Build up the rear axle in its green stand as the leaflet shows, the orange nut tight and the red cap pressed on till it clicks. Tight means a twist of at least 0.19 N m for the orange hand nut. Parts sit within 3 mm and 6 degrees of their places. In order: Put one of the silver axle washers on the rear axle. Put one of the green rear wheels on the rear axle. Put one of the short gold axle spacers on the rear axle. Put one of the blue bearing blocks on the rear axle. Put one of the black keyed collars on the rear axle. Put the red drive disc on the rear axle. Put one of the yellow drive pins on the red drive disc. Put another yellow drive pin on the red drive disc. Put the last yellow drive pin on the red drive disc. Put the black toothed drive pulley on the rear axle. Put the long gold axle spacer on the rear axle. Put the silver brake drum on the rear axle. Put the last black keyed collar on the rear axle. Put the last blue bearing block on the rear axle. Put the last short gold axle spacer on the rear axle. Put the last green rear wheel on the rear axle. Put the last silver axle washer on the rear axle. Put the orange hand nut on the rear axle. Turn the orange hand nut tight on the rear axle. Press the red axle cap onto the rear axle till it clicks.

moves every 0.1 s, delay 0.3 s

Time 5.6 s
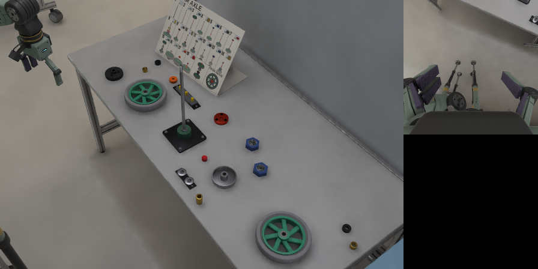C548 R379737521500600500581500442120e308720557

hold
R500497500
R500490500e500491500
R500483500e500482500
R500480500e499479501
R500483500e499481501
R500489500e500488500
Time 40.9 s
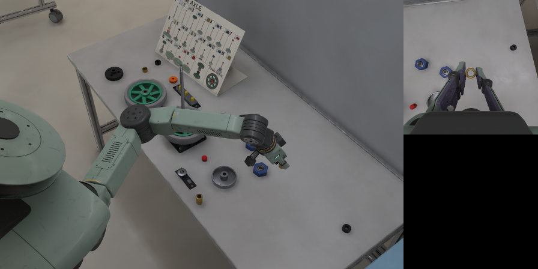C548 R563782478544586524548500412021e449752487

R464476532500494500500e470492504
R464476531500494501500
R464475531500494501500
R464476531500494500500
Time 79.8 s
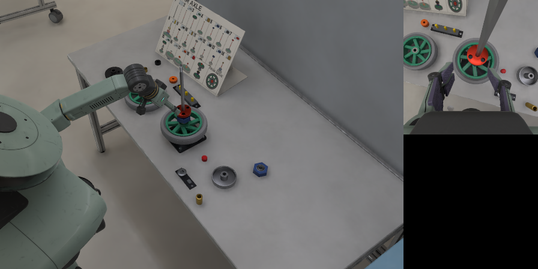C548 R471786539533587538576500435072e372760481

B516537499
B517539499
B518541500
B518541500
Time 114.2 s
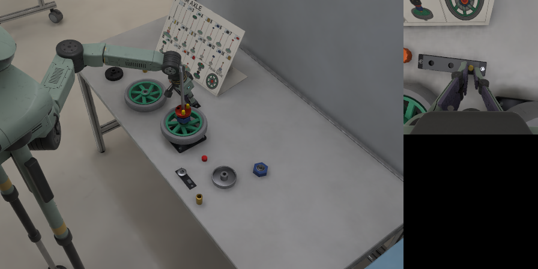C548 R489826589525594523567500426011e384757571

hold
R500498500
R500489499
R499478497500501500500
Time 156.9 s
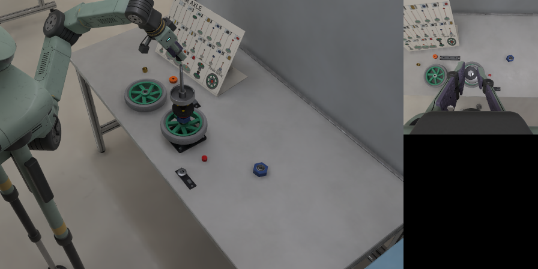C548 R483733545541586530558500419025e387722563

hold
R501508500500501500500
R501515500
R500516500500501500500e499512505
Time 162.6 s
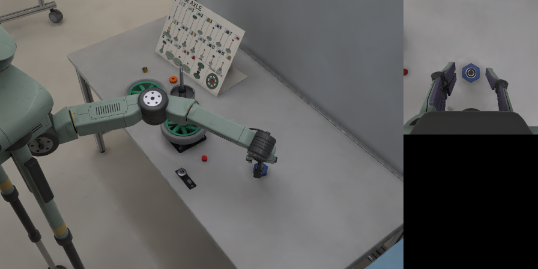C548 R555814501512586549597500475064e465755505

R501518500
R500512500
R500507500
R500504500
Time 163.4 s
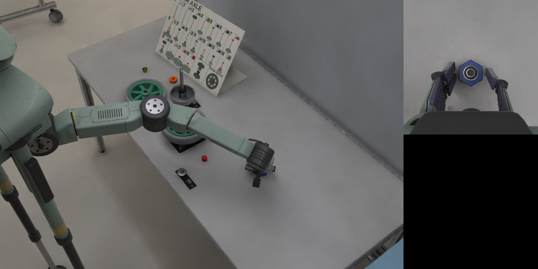C548 R556828501512586549597500475064e465761504

hold
hold
hold
hold
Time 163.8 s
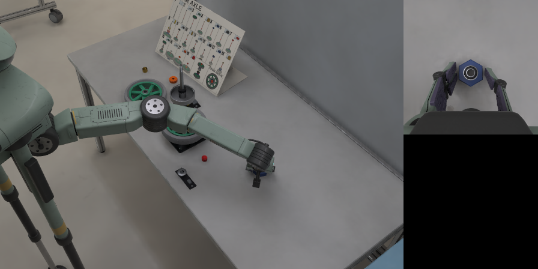C548 R556828501512586549597500475053e465761504

hold
hold
R500498500
R498488501
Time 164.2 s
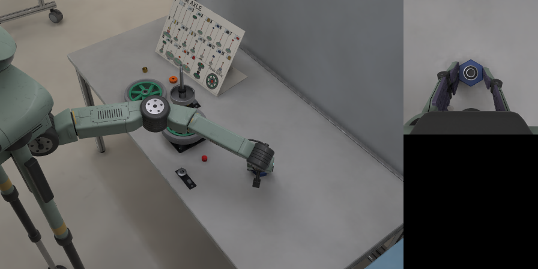C548 R556828501512586549597500475049e465761504

R495476503500502500500
R488466507499504500500
R481460512499506500500
R476457516500507500500
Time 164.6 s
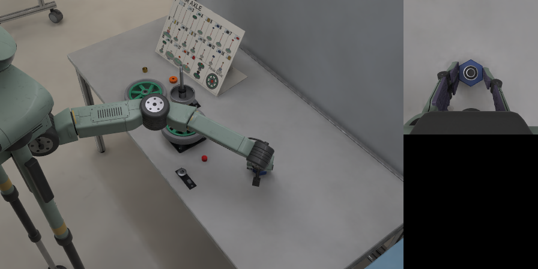C548 R555825501512586549597500475049e465760505

R475457516500507501500e478474538
R475456516500508501500e477475535
R475456516500508501500e475475532
R474456516500508501500
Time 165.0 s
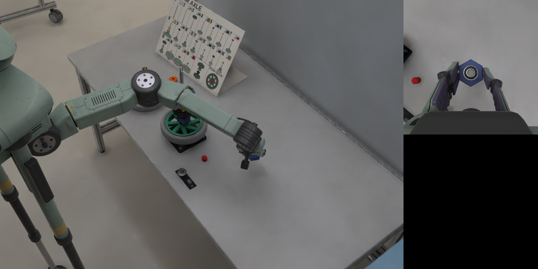C548 R546808506518586547594499466049e458749520

R474456516500508501500
R475456516500507501500
R475456516500507501500
R475456516500508501500
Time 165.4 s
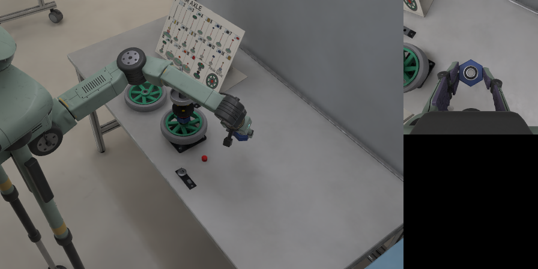C548 R534786514524587544588499453049e444735537

R475457516500508500500
R474456516500508500500
R474456516500508501500e470485515
R474457516500508501500
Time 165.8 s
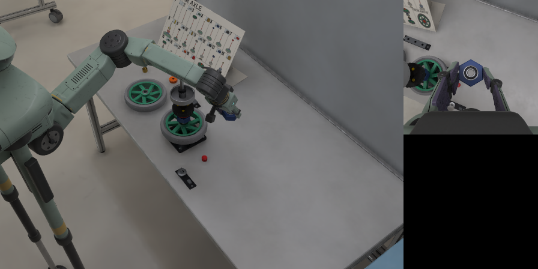C548 R523768521529586541582500443049e431725546

R474459517500508500500
R471459518500508500500
R469461519500508501500
R468465521500508501500
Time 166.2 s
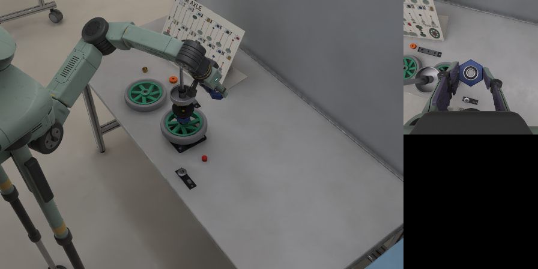C548 R512749527534586537575500433049e417719552

R464469523500509500500
R462479523500509500500e461508516
R461488524500508500500e462513516
R470500520500506501500
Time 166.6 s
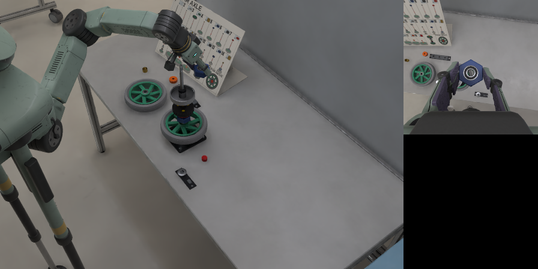C548 R499736535537587533567500426049e405716556

R480508513
R491508506500501501500
R497503502
hold
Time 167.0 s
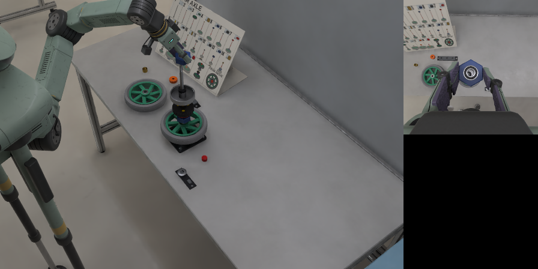C548 R485732543541586529558500419049e390720562

hold
R501507500
R501515501
R501518501
R500518500
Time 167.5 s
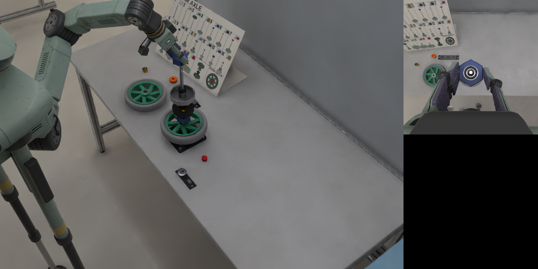C548 R483734544540587529558500419049e387722563

R500519500
R500521500
R500523500
R500526500
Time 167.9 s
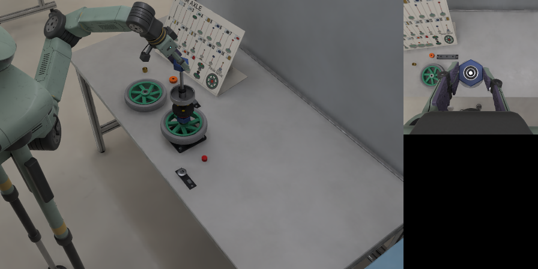C548 R484742544540587529558500419049e386726565

R499531500e495519507
R500535500
R500530500
R500519500
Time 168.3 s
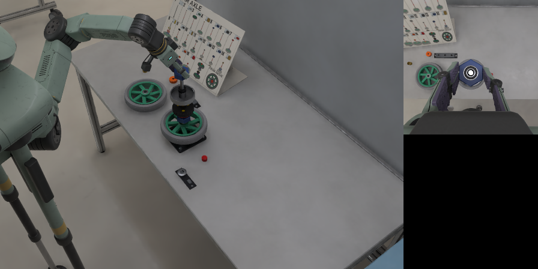C548 R484753545540587529558500419049e384732567

R499509500
hold
hold
hold
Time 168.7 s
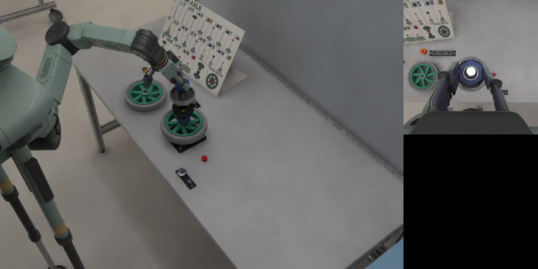C548 R484764545540587529558500419049e383737569

R500501499500500500512
hold
hold
hold
R499498500
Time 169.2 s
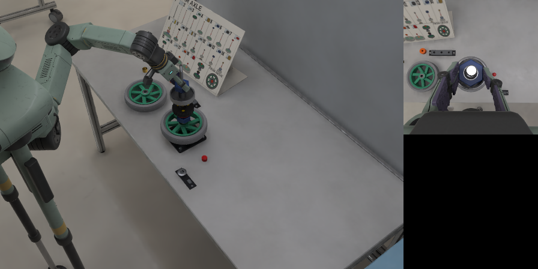C548 R483764544541587529558500419050e383737569

R492490495
R483482490500500500476
R471481490
R463488498500499500500
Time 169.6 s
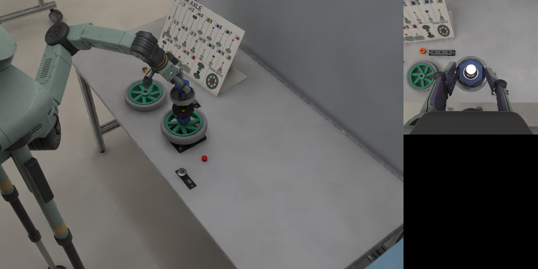C548 R483764544541587529558500419061e382736569

R468501518500497500500e468512502
R479513538499496500500
R484519548499496501500
R484518549500496501500
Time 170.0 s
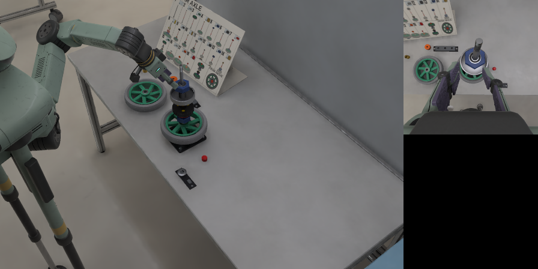C548 R470757542541586530559500419041e371737568

R484517549501496500500
R485518548500496500500
R485518549500496500500
R484518550500495500500e480519496
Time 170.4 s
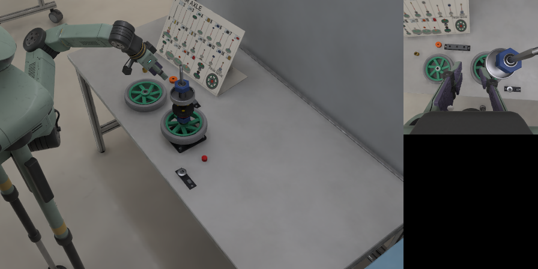C548 R464764560539587531563500422037e361744569

R484518548501495500500e483518496
R485519548501496500500e485516496
R485521548501496500500e488516497
R485522546500496500500
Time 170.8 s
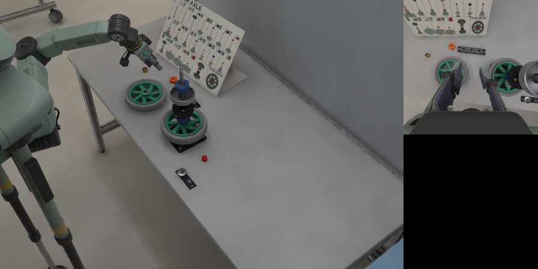C548 R456773583537587533568499427037e349755567

R486525546500495500500
R486527545501495500500
R486529543501496500500
R487530541501496500500
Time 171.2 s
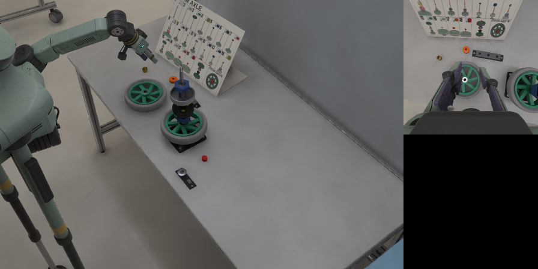C548 R450781601535587535572500430037e345760566

R487532541501495500500
R488533539501496500500e503519499
R488536538500496500500
R490535534500496499500
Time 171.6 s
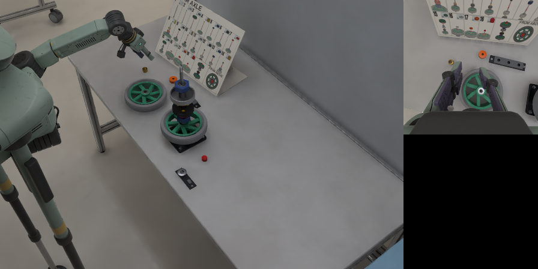C548 R443795622532587538577500436037e344767565

R492529528501497499500
R494522521501497500500
R498512511
hold
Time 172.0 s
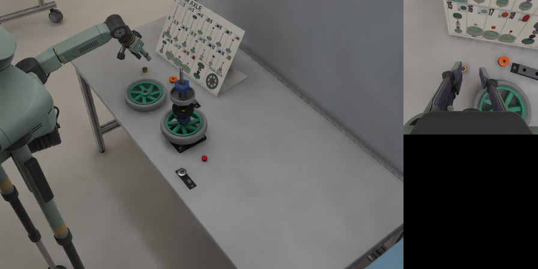C548 R438808637530587539580500440037e345773564

hold
hold
R500510499
R499521499
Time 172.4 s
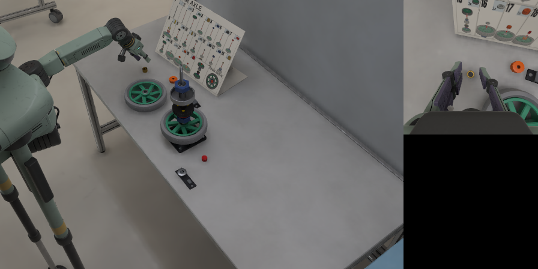C548 R437815642529587540581500442037e347775565

R499526499
R499525499
R499518500
R499513500
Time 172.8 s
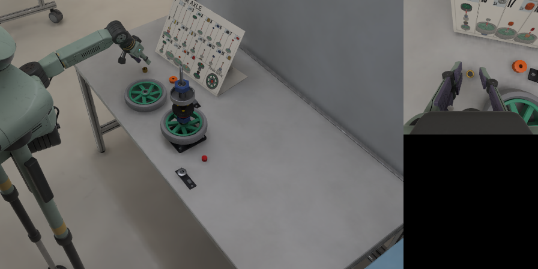C548 R437819642529587541581500442037e347777564

R500507500e500507498
R500503500
R500501500
hold
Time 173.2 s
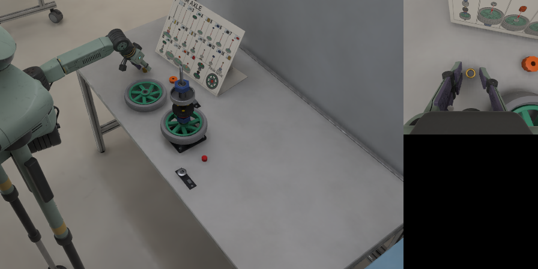C548 R436827642529587541581500442037e346781563

R500500500500500500476
hold
hold
hold
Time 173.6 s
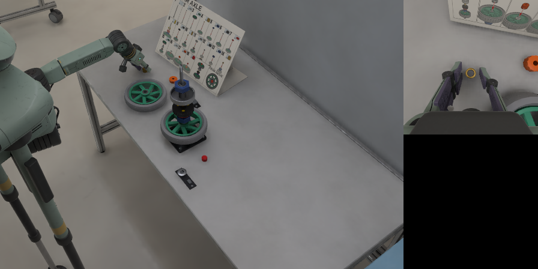C548 R436828642529587541581500442037e346782563

hold
hold
hold
hold
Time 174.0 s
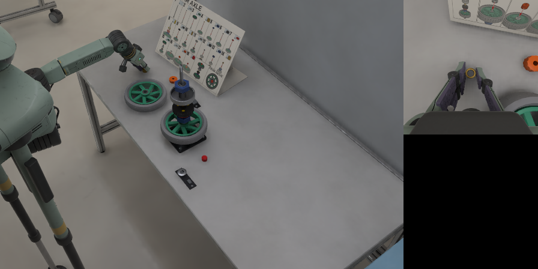C548 R436828642529587541581500442022e346782563

R501494498
R502482496
R506473488500501500500
R511469477500502500500
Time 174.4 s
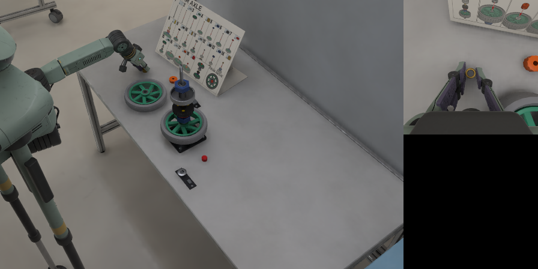C548 R436828642529587541581500442021e346782563

R515467469500503500500
R517466465500503500500e501488503
R517467464499503500500
R518467464499503500500
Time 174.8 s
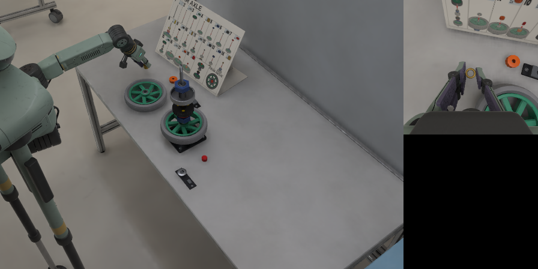C548 R441814633530586541580500440021e345776564

R518466464499503500500
R518466464500503500500
R517466464500503501500
R518466464499503500500e514482506
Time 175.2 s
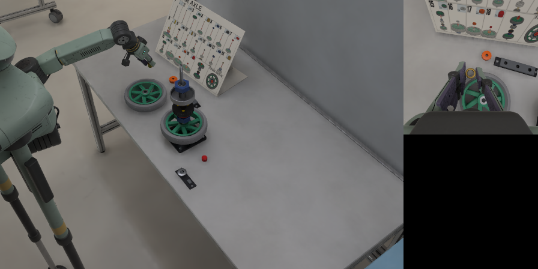C548 R447801619532586539578500437021e345772565

R518466464499503500500e516484506
R518466464500503500500
R518465464500503500500
R518466465499503500500
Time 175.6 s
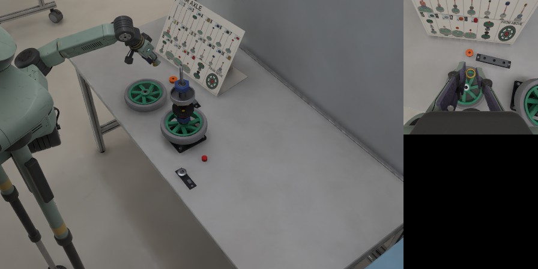C548 R455787604533586538575500434021e349763567

R517467465499503500500
R517467465500503500500
R517466465500503500500
R517466465500503500500e525477501
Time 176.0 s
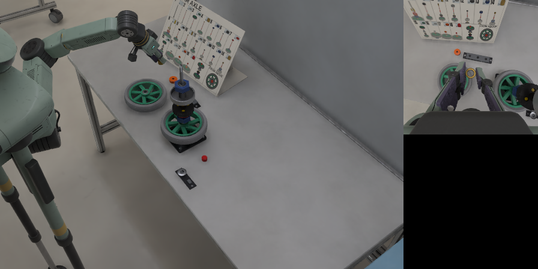C548 R463770586535587536572500431021e359751569

R517467465500503500500e525475499
R518467464500503500500e520461493
R517467465499503500500e518460490
R517465464499503500500
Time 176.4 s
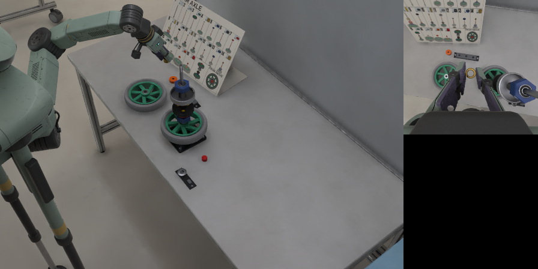C548 R471755571536586535569500427021e369740569

R517466464500503500500
R517468466500503499500
R515474469
R511486476500502500500
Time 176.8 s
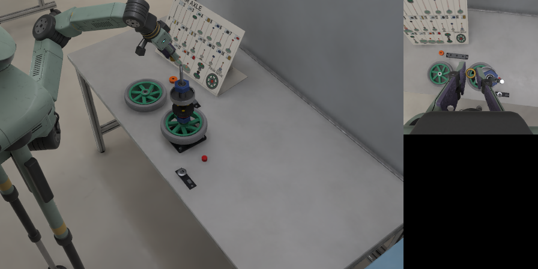C548 R478740555537587533566501425021e379725565

R507496486
R503500495
R501500499
hold
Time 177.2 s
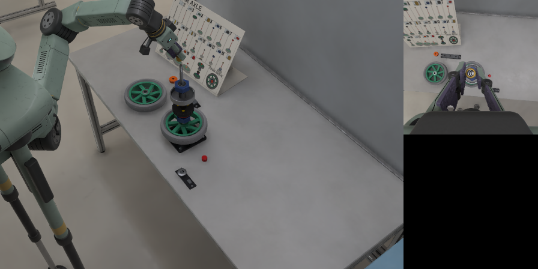C548 R483733545538587532564500423021e386718562

hold
R500508500
R501515500
R501518500
R500519501
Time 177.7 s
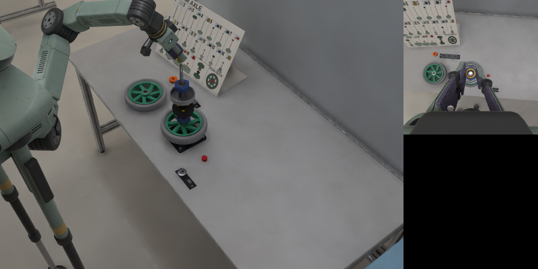C548 R484733544538587532564500423021e386719562

R499523500
R500528500
R500532500e498518508
R500533500
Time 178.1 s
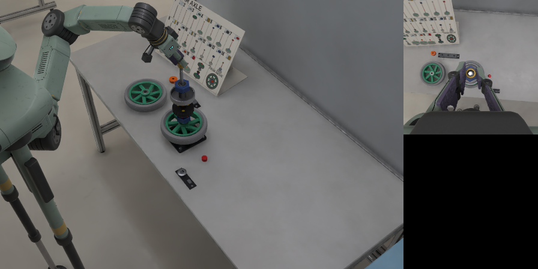C548 R484740545538587532564500423021e386721563

R500527500
R500519500
R500510500
hold
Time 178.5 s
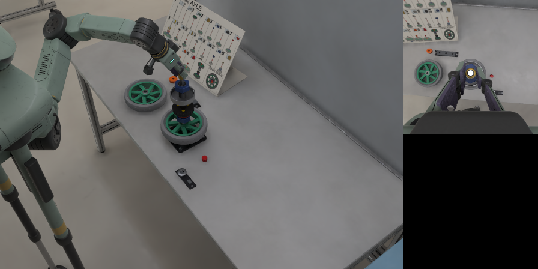C548 R484755545538587532564500423021e384729566

R499501500
hold
R500501500500500500512
hold
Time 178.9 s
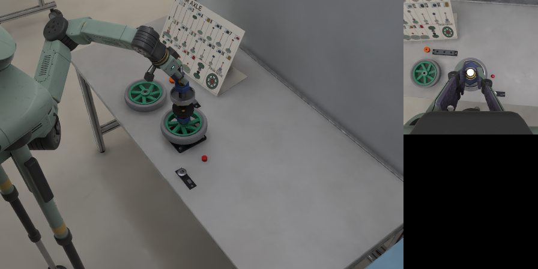C548 R484759545539587532564500423021e384730567

hold
hold
R498498499
R492490494
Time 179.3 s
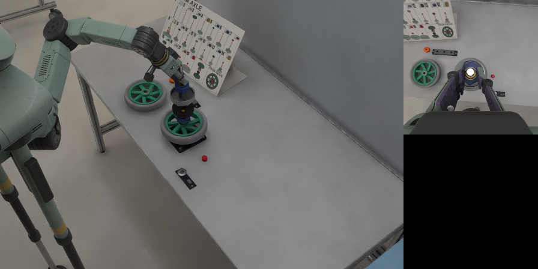C548 R484759544539586532564500423026e384730567

R483482488500500500506
R471484487499499501500
R463494492
R465510511498498503500
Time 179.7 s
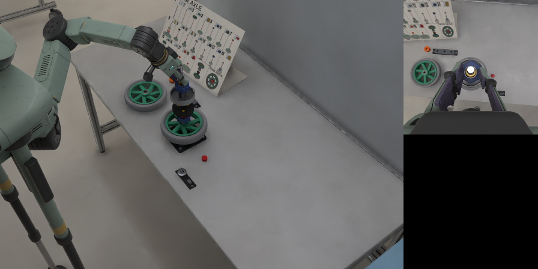C548 R483757544539587532564500423033e383729566

R472524529497497504500
R476531538496496504500e469531506
R476531540497496504500
R477530539497497504500
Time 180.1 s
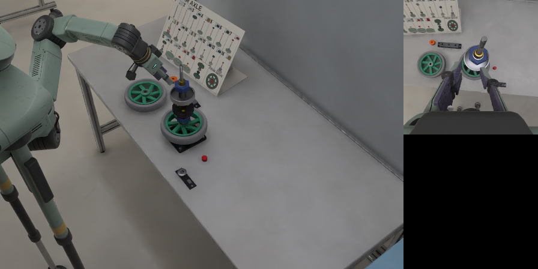C548 R469755542537587532565500424039e373729567

R477530539497497504500
R477531539497496504500
R478530538497496503500
R477530538497497503500
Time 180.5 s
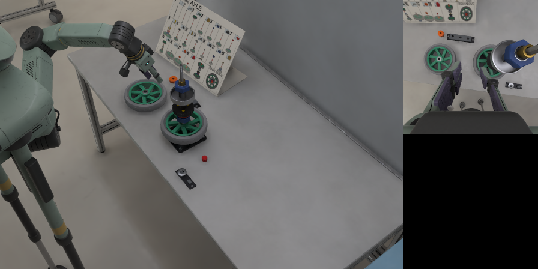C548 R457770561529591528569500428039e356745568

R476530539497497503500
R477530539497496503500
R478530539497496504500
R477531539497496504500
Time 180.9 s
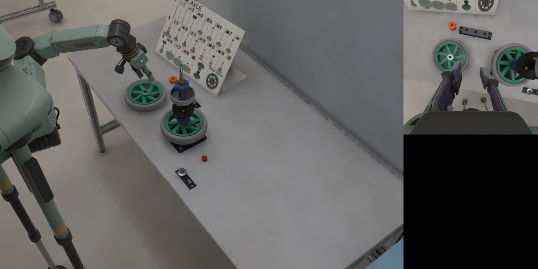C548 R447783577524594524572499431039e345754565

R477531539497496503500
R477530538497497503500e492518496
R478528537498497503500
R482524531498497503500
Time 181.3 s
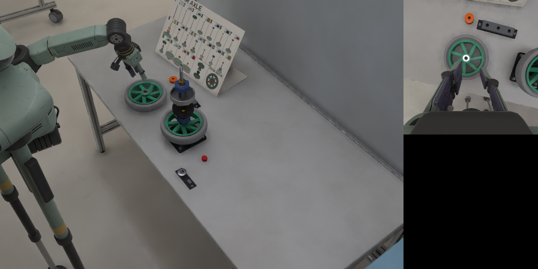C548 R438795592518596521576500435039e341759564

R487517522499498502500
R493509512500499501500
hold
hold
